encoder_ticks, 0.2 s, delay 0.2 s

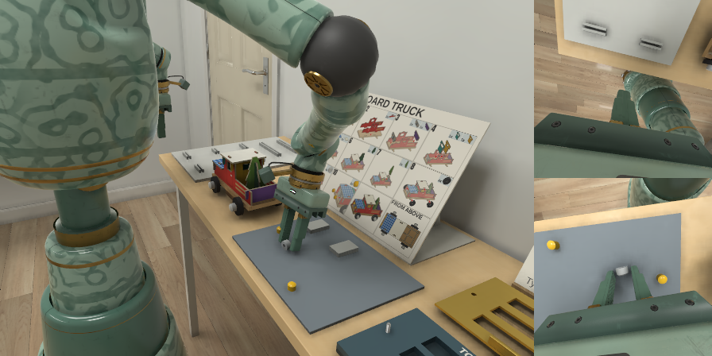R joints 28 63 -73 100 88 -76 75, 243 -353 23, -25 6 -97, 28 96 -1, 29. L joints 49 45 -80 115 84 -101 -102, 334 187 125, 0 1 -100, -39 -92 -1, 0. Torso joints 466. Base. Camera -312 -755 450, 71 59 -39, 64 -77 0
2371,2767,1216,3182,3045,1184,2896,29,2603,2560,1136,3357,3009,896,886,0,466,0,0,2048

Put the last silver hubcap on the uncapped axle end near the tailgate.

2370,2767,1215,3182,3044,1184,2897,0,2603,2560,1136,3358,3009,896,886,0,466,0,0,2048
